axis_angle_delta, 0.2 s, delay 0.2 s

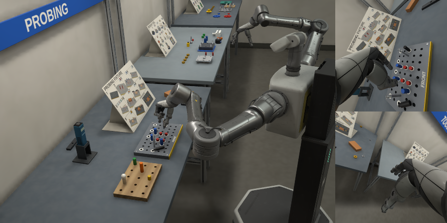R 509 -443 298, 0 0 -100, 100 0 0, 104, tips 9 -10 133, 25 112 135, 7 113 135, -11 113 131. L 556 388 122, 14 24 -96, -92 40 -3, 20, tips 14 -25 134, 17 -76 136, 7 -47 80, -11 -43 71. Base. Camera -356 1549 1000, 53 -70 -48, -81 -58 -5

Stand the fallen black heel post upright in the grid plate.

right position: 0.0 0.0 0.0; rotation: -0.73 -0.67 -0.13 0.1
left position: -3.2 5.2 0.3; rotation: 0.82 -0.31 -0.48 8.2; gripper: 4.3; thumb: -0.3 1.7 0.0; index: 0.0 -1.7 0.0; middle: 0.0 0.0 0.0; ring: 0.0 0.0 0.0
base: 0.0 0.0 0.0
